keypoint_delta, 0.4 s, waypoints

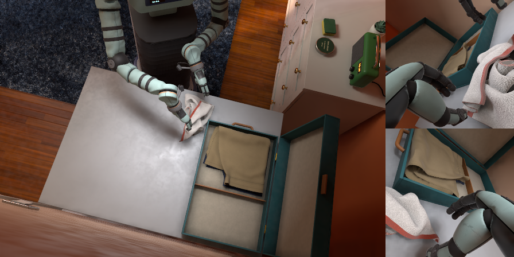R 50 1374 488, 0 100 0, 66 0 -75, 60, tips 13 3 105, 18 75 106, 3 76 105. L 144 1406 658, 21 91 -37, -42 42 80, 32, tips 12 -17 104, 18 -61 105, 4 -62 105. Base. Camera 1495, 6 95 31, 100 -7 0

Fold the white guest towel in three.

R504544465486501488517500510t500500500i500500500m500500500 L452544513526490472535469479t500500500i500500500m500500500 B500500500
